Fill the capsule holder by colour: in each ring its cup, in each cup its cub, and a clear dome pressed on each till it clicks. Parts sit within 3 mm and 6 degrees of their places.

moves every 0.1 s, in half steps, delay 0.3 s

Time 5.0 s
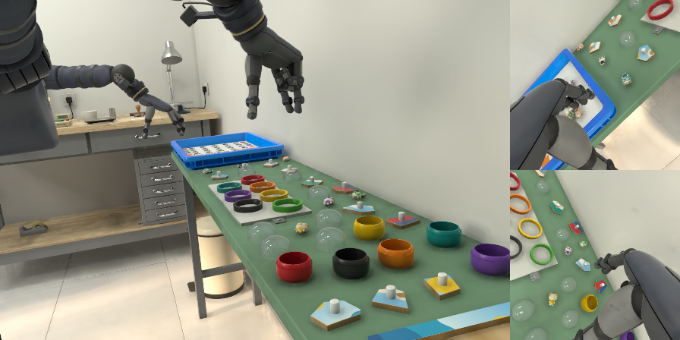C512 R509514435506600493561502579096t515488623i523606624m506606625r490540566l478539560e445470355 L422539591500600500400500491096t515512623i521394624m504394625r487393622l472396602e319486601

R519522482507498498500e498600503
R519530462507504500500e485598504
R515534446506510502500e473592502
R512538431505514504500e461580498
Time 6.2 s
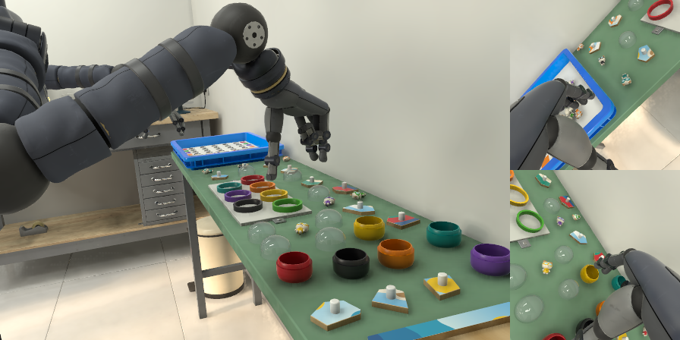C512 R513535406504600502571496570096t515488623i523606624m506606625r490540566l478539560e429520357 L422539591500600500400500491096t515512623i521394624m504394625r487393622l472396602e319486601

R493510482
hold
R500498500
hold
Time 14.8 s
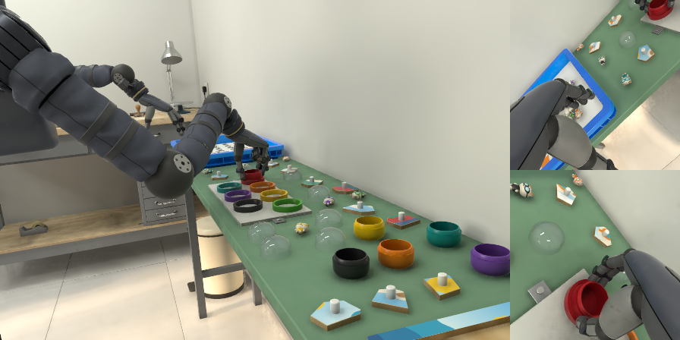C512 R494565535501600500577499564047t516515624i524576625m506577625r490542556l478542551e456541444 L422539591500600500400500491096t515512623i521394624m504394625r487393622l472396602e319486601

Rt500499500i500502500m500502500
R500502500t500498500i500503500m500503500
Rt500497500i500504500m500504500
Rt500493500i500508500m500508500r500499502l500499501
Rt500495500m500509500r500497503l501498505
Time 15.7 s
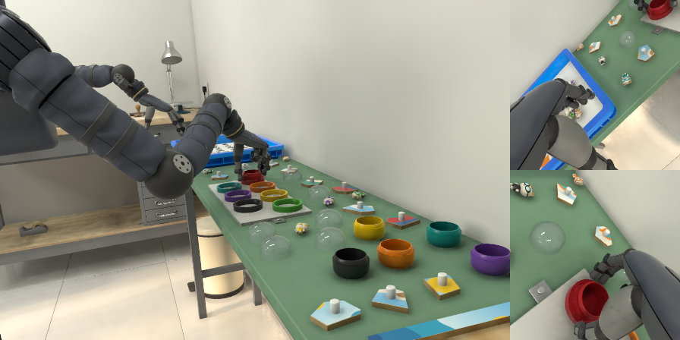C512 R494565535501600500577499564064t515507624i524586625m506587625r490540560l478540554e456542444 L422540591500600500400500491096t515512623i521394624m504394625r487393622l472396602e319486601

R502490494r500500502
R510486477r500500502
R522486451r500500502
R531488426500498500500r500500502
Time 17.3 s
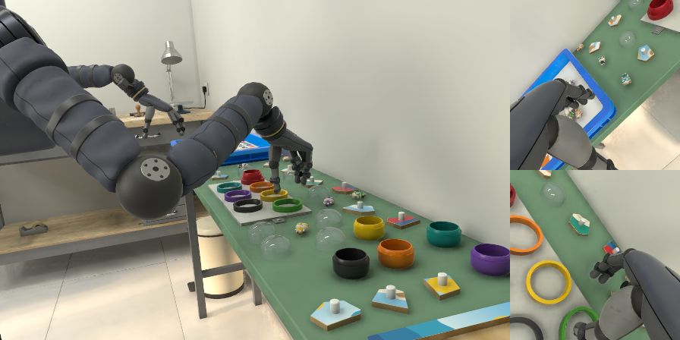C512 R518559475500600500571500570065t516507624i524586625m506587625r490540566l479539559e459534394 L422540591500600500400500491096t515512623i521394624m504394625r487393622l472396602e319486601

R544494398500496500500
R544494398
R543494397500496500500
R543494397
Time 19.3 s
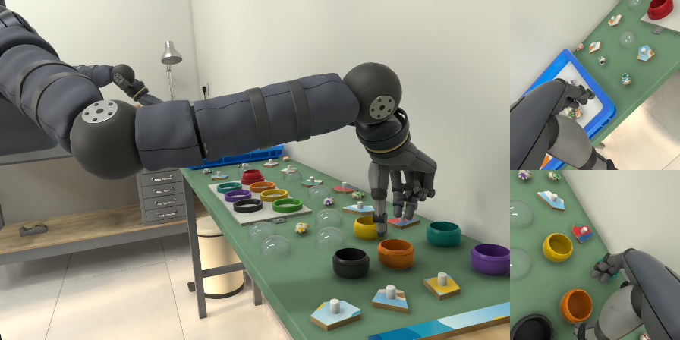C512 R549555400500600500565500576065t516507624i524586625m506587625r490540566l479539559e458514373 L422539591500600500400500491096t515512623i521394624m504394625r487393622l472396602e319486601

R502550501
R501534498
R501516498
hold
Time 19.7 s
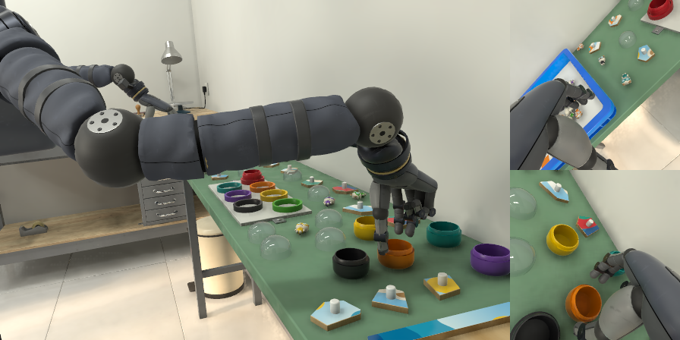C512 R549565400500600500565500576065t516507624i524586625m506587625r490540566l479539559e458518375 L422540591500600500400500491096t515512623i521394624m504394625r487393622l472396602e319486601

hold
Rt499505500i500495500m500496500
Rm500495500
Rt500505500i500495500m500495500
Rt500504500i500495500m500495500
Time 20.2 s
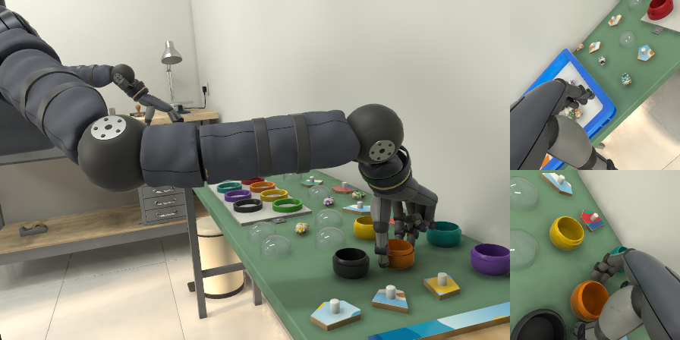C512 R550567400500600500565500576064t516507624i524586625m506587625r490540566l479539559e458518376 L422539591500600500400500491096t515512623i521394624m504394625r487393622l472396602e319486601

Rt500504500i500495500m500495500
Rt500504500i500495500m500495500
Rt500499500i500501500m500495500
Rt500503500i500499500m500499500
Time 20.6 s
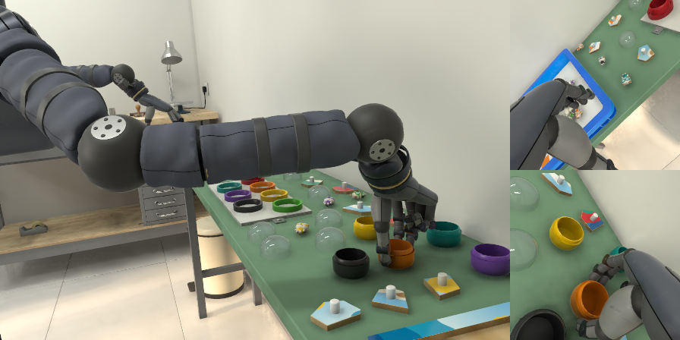C512 R550567400500600500565500576051t515513624i524579625m506580625r490540566l479539559e458518376 L422539591500600500400500491096t515512623i521394624m504394625r487393622l472396602e319486601

Rt501510499i499496499m500498499r500501498l500501499
Rt501516498i499493499m500496499r500500497l500500497
Rt501515498m500494499r500500497
Rt501515498i500492499m500492498r500500497l501500497
Rr500500497
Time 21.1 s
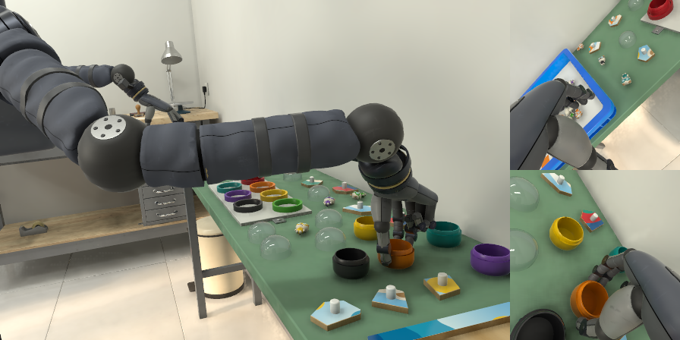C512 R550567400500600500565500576048t515514624i523577625m506578625r490540564l479539558e458518376 L422539591500600500400500491096t515512623i521394624m504394625r487393622l472396602e319486601

Rr500500497l501501498
Ri499492499m500493499r500500497l500500498
R499498502
R499494502r500501498l500501498
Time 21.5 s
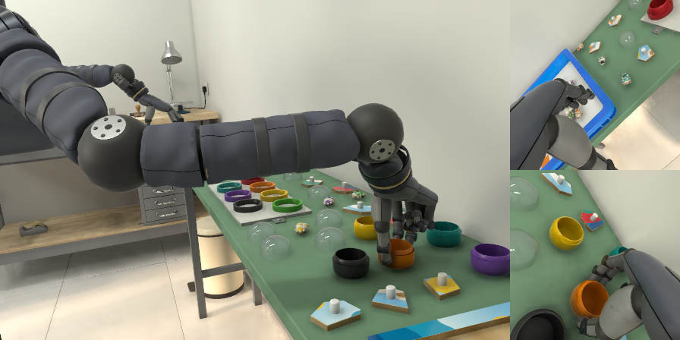C512 R550567400500600500565500576047t515515624i524577625m506577625r490540560l479539555e458518376 L422539591500600500400500491096t515512623i521394624m504394625r487393622l472396602e319486601

R500486500
R498468506
R492452517r499501499l500501499
R480454543
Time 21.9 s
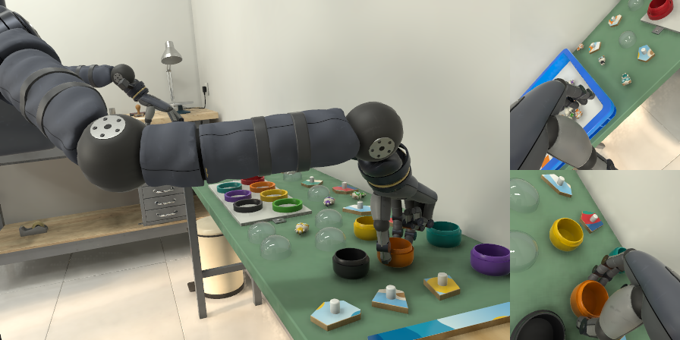C512 R550566400500600500565500576047t515515624i524577625m506577625r491541558l479540552e458518376 L422539591500600500400500491096t515512623i521394624m504394625r487393622l472396602e319486601

R468466569
R460482590r500501499l500501499
R455494599
R453500602
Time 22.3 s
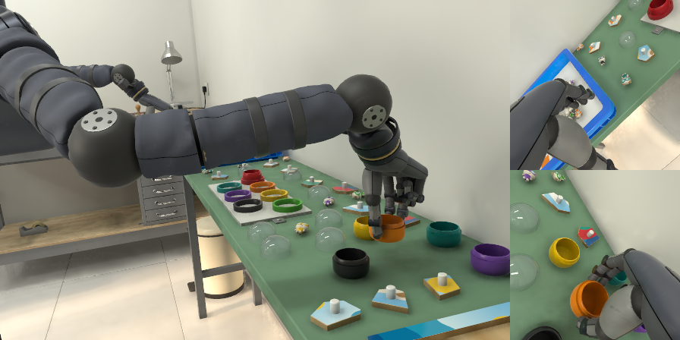C512 R546557409501600500565500576047t515515624i524577625m506577625r490542557l479541551e456516372 L422539591500600500400500491096t515512623i521394624m504394625r487393622l472396602e319486601

R454500603502498501500
R453500605
R453500605
R453500602
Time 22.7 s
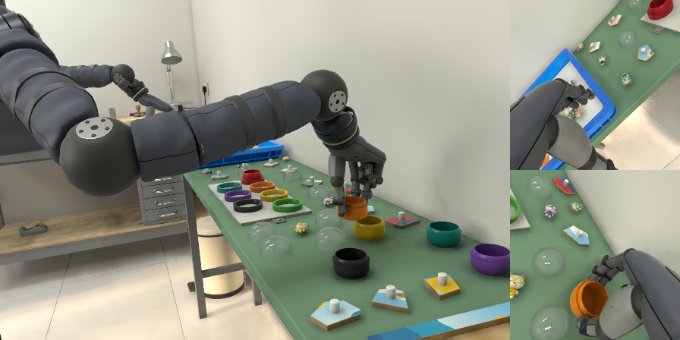C512 R536556431500600500565500576047t515515624i524577625m506577625r490542556l478542551e454519373 L422539591500600500400500491096t515512623i521394624m504394625r487393622l472396602e319486601

R453498602
R454498603
R454500603
R454500603
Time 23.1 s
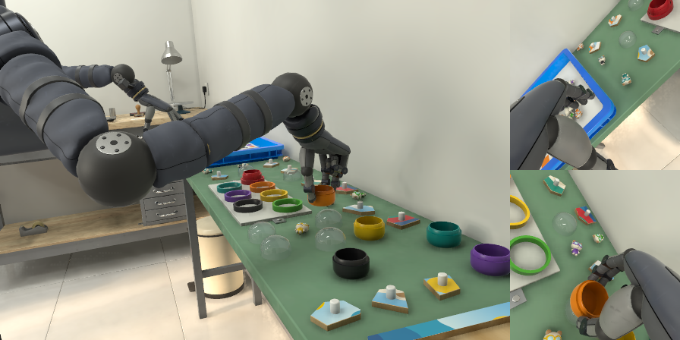C512 R526556454500600500564500577047t515515624i524577625m506577625r490542556l478542551e457525380 L422539591500600501400500491096t515512623i521394624m504394625r487393622l472396602e319486601

R454498603
R454498603
R453500602
R453500602
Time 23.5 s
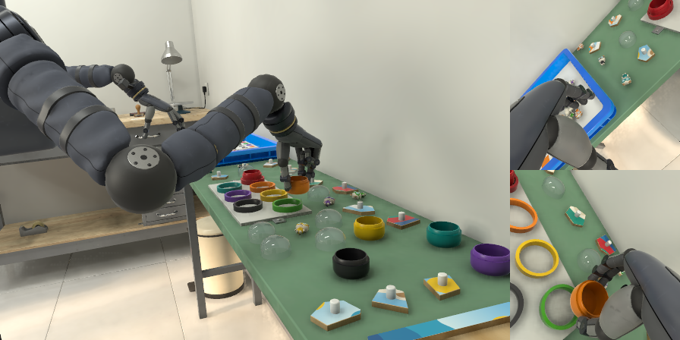C512 R517556476500600500564500577047t515515624i524577625m506577625r490542556l478542551e460531393 L422539591500600501400500491096t515512623i521394624m504394625r487393622l472396602e319486601

R454500603
R455504599
R460508590
R471510565
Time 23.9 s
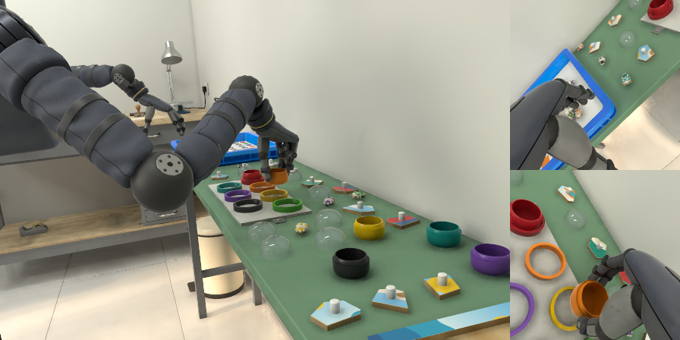C512 R507556498500600500564500577047t515515624i524577625m506577625r490542556l478542551e463536411 L422539591500600501400500491096t515512623i521394624m504394625r487393622l472396602e319486601

R481512538
R492508517
hold
hold
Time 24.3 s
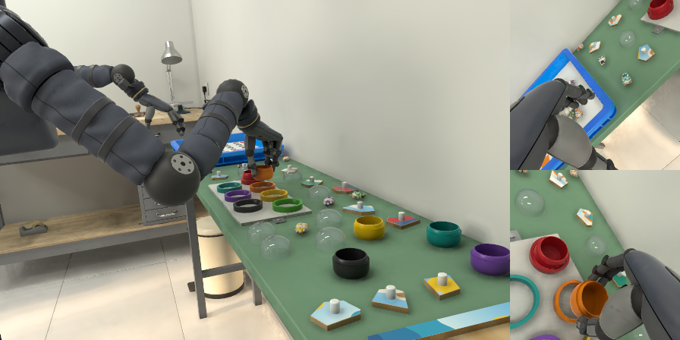C512 R500558513500600500564500577047t515515624i524577625m506577625r490542556l478542551e462539423 L422540591500600500400500491096t515512623i521394624m504394625r487393622l472396602e319486601

hold
R498508499
R497516498
R498526496
R500530497
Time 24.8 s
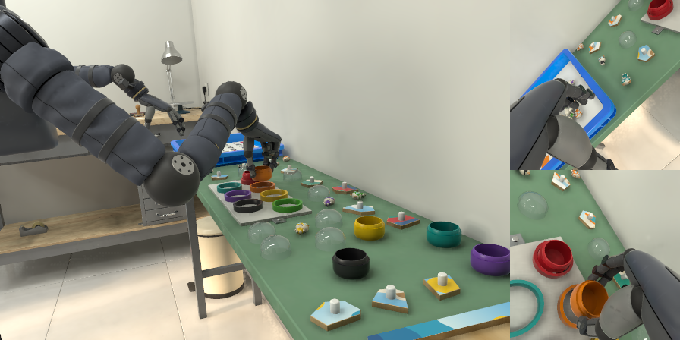C512 R500558514500600500564500577047t515515624i524577625m506577625r490542556l478542551e462539423 L422540591500600500400500491096t515512623i521394624m504394625r487393622l472396602e319486601

R500524500
R500512500
hold
hold
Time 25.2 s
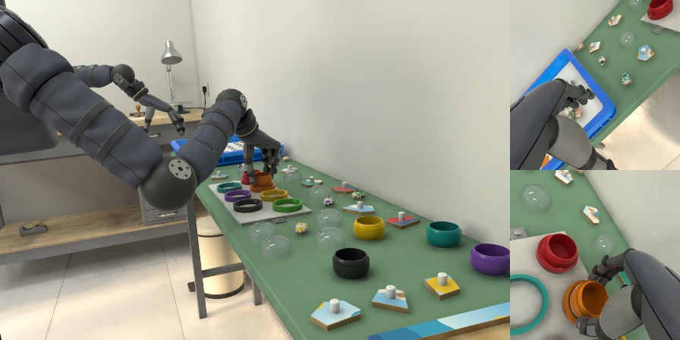C512 R500564513500600500564500577047t515515624i524577625m506577625r490542556l478542551e460541422 L422540591500600500400500491096t515512623i521394624m504394625r487393622l472396602e319486601

Rt501511499i499494500m500494499r500501500
Rt500504500i500498500m500498500r500501500
Rt500499500i500501500m500501500r500499500
Rt500498500i500502500m500502500r500499500
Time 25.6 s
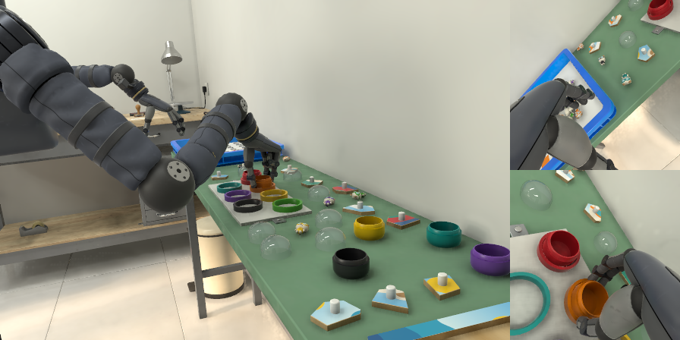C512 R500565513500600500564500577047t515515624i524577625m506577625r490542556l478542551e460541422 L422539591500600500400500491096t515512623i521394624m504394625r487393622l472396602e319486601

Rt500497500i500503500m500504500
Rt500496500i500504500m500505500
Rt500495500i500507500m500509500r500500503l500498504
Rm500509500r500499503l500499503
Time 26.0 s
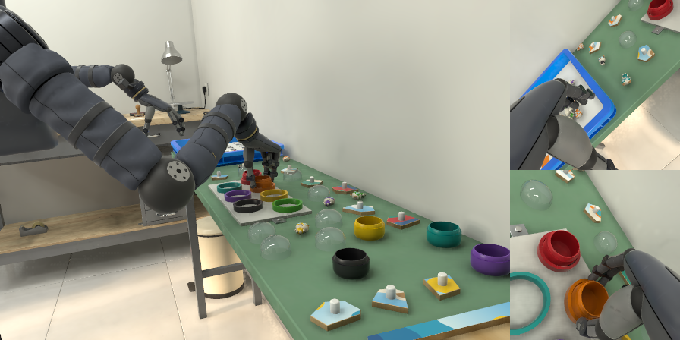C512 R500565513500600500564500577051t515512624i524579625m506579625r490542556l478542551e460541422 L422540591500600500400500491096t515512623i521394624m504394625r487393622l472396602e319486601

Rm500505500r500499507l501498506
Rm500500501l500500503
Rm500498500l500500503
R500492500r500500502l500500502
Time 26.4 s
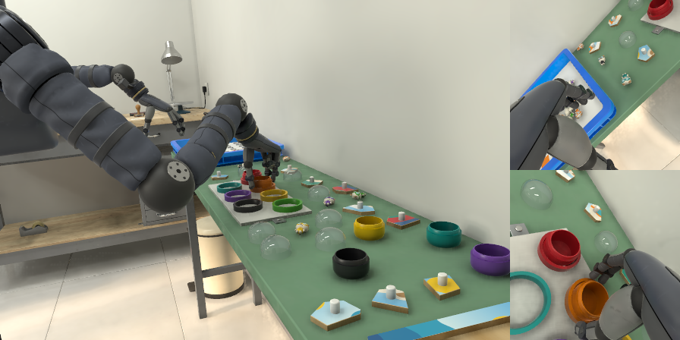C512 R500565513500600500564500577064t515508624i524585626m506588625r490541559l478541554e460541422 L422540591500600500400500491096t515512623i521394624m504394625r487393622l472396602e319486601

R501484498500502500500r500500502
R504474481
R511470458r500500501l500499501
R519478432500502500500
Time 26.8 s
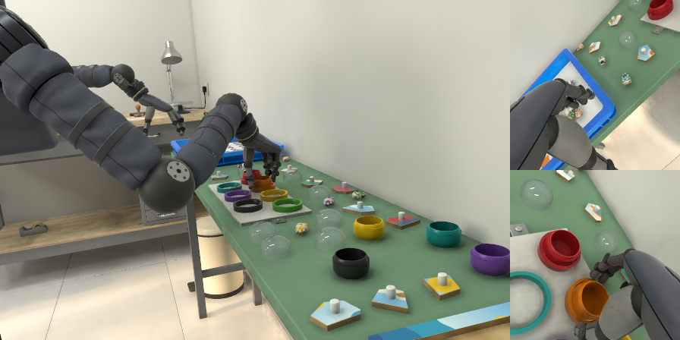C512 R500564513500600500564500577064t515507624i524586626m506586625r490541564l478540558e460541422 L422539591500600500400500491096t515512623i521394624m504394625r487393622l472396602e319486601

R525490411500504500500
R526496399500504500500l501500501
R527494398500504500500
R527494398499504502500
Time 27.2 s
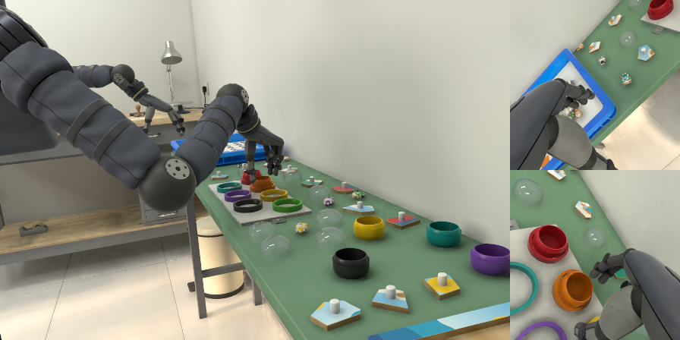C512 R503559503500600500566500575064t515507624i524586626m506586625r490541565l478539559e461539411 L422540591500600500400500491096t515512623i521394624m504394625r487393622l472396602e319486601

R528496396499504502500
R528496396500506500500
R527496398
R527496398500504500500
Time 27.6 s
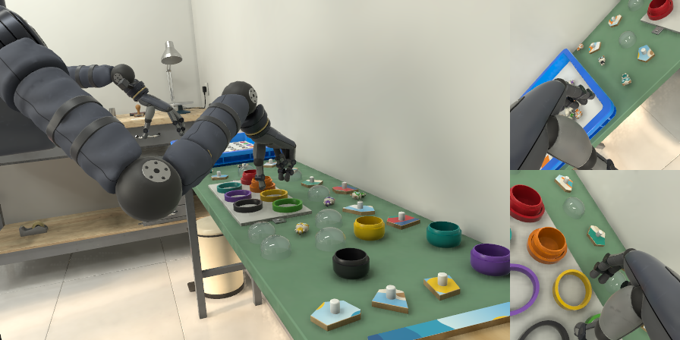C512 R508558480500600500568500573064t515507624i524586626m506586625r490541566l479539560e457534392 L422540591500600500400500491096t515512623i521394624m504394625r487393622l472396602e319486601

R527496398500504500500
R527496398499504502500
R527496398499506502500
R528496396500506500500
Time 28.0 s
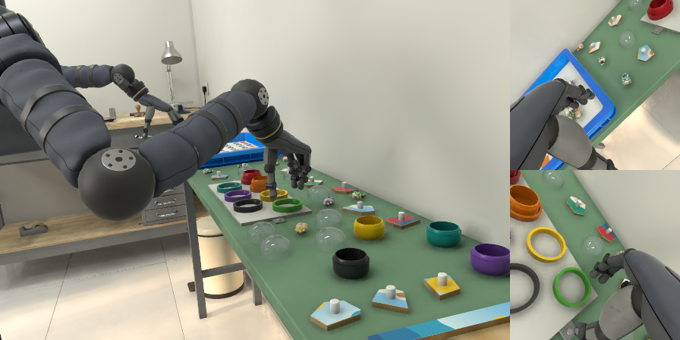C512 R514557458500600501571499571064t515507624i524586626m506586625r490541566l479539560e452525375 L422539591500600500400500491096t515512623i521394624m504394625r487393622l472396602e319486601

R528496396500504500500
R527496398500504500500
R527496398498504499500
R527496398497504500500
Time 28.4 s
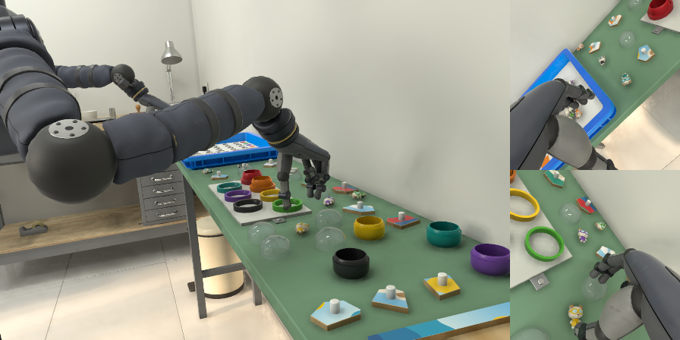C512 R520556436500600501573500568064t515507624i524586626m506586625r490541566l479539560e445514362 L422540591500600500400500491096t515512623i521394624m504394625r487393622l472396602e319486601

R529496399499504502500
R526498402500506500500
R524498408
R517498430
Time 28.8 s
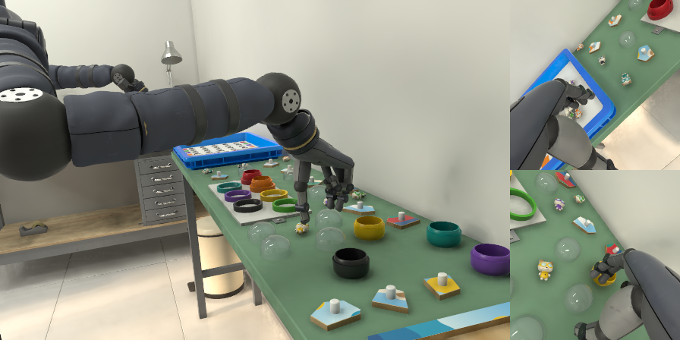C512 R526555414500600500575500566064t515507624i524586626m506586625r490541566l479539560e440508357 L422539591500600500400500491096t515512623i521394624m504394625r487393622l472396602e319486601

R513498457499502502500
R504500481
hold
hold
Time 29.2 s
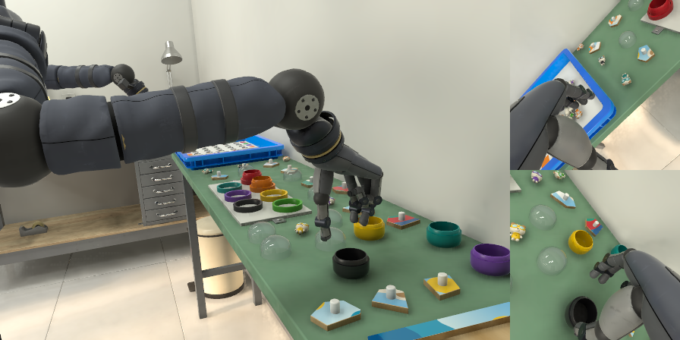C512 R530555397500600501576499564064t515507624i524586626m506586625r490541566l479539560e438510356 L422539591500600500400500491096t515512623i521394624m504394625r487393622l472396602e319486601

R502512501498500499500
R503528500
R503546500
R502554501
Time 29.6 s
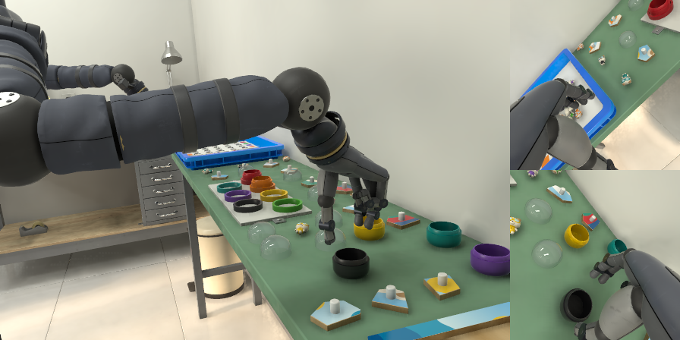C512 R531555395500600500577500564064t515507624i524586626m506586625r490541566l479539560e438510356 L422539591500600500400500491096t515512623i521394624m504394625r487393622l472396602e319486601

R502542501
R500524500
R500510500
hold
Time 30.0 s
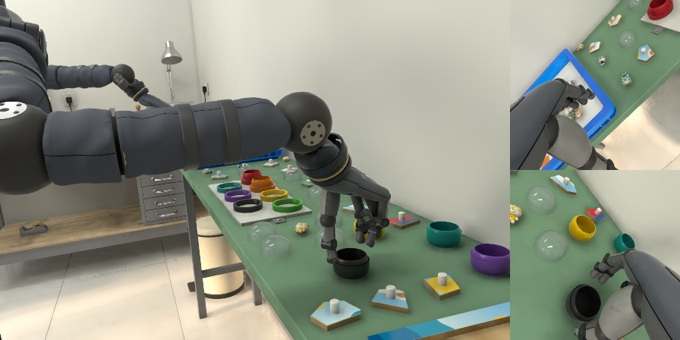C512 R531565395500600500577500564064t515507624i524586626m506586625r490541566l479539560e438513358 L422539591500600500400500491096t515512623i521394624m504394625r487393622l472396602e319486601

hold
Rt500504500i500496500m500496500
Rt500505500i500495500m500495500
Rt500505500i500495500m500495500
Rt500504500i500495500m500495500
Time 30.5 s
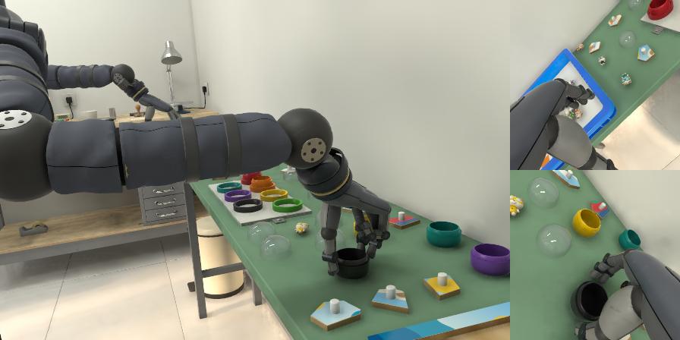C512 R531567395500600500577500564064t515507624i524586626m506586625r490541566l479539560e438514358 L422539591500600500400500491096t515512623i521394624m504394625r487393622l472396602e319486601

Rt500504500i500495500m500495500
Rt500504500i500495500m500495500
Rt500499500i500495500m500501500
Rt501503500i500499500m500499500
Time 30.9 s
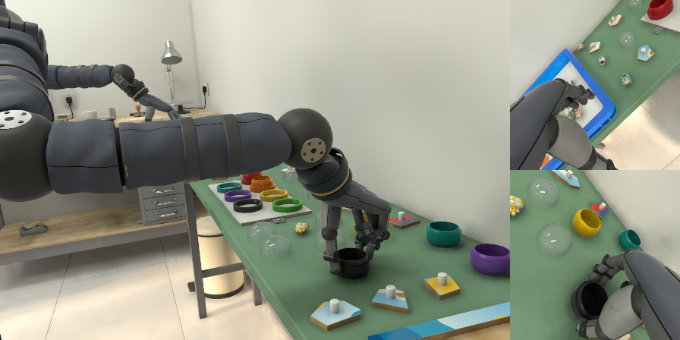C512 R531566395500600500577500564051t515513624i524579626m506579625r490541566l479539560e438514358 L422539591500600500400500491096t515512623i521394624m504394625r487393622l472396602e319486601

Rt501510499i499497499m500497499r500500498l500500498
Rt501516498i499495499m500493499r500500497
Ri499493499l501500497
Rt501515498i499491499m500492498r500500497
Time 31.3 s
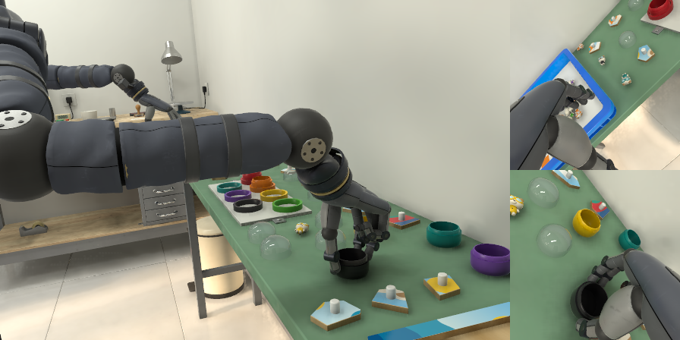C512 R531566395500600500577500564050t515512625i524577626m506578625r490541566l479539560e438514358 L422539591500600500400500491096t515512623i521394624m504394625r487393622l472396602e319486601

Rr500500497l501500497
hold
Rr500500497l500500498
Rl500500498
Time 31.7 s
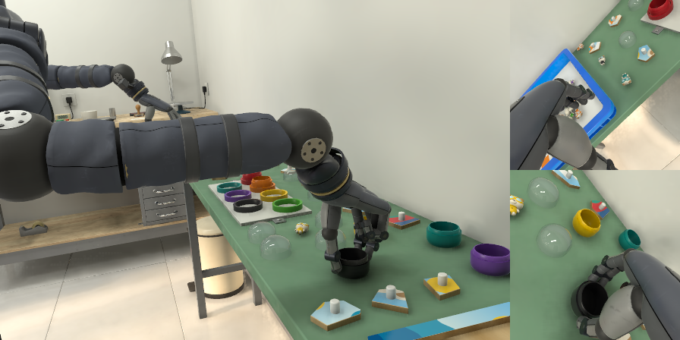C512 R531566395500600500577500564047t515515624i524576625m506577625r490541562l479539556e438514358 L422539591500600500400500491096t515512623i521394624m504394625r487393622l472396602e319486601

R500494500r499501497l500500498
R499486502
R496470505l500501499
R493456512
